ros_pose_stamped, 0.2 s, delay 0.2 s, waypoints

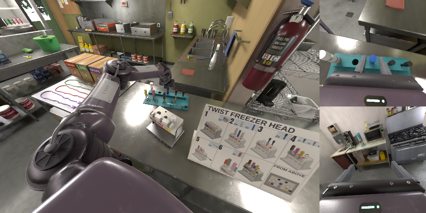R 111 -655 452, 49 -83 -26, -87 -43 -24, 110. L 740 491 118, 60 30 -74, 45 -90 0, 38. Base. Head 40 44. Camera 118 54 611, 55 47 -69, 65 -76 0
right_pose: {position: {x: 0.1107, y: -0.6554, z: 0.4519}, orientation: {x: 0.635, y: -0.477, z: 0.561, w: 0.235}}
right_gripper: {position: 0.1100}
left_pose: {position: {x: 0.7400, y: 0.4913, z: 0.1182}, orientation: {x: -0.909, y: -0.213, z: -0.348, w: 0.082}}
left_gripper: {position: 0.0377}
base: {forward: 0.0000, left: 0.0000, turn_left: 0.000}
head: {pan: 0.702, tilt: 0.765}

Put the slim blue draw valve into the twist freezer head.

right_pose: {position: {x: 0.1104, y: -0.6563, z: 0.4515}, orientation: {x: 0.634, y: -0.477, z: 0.561, w: 0.235}}
left_pose: {position: {x: 0.7476, y: 0.4941, z: 0.1078}, orientation: {x: -0.909, y: -0.213, z: -0.349, w: 0.082}}
base: {forward: 0.0003, left: 0.0000, turn_left: -0.001}
head: {pan: 0.700, tilt: 0.765}
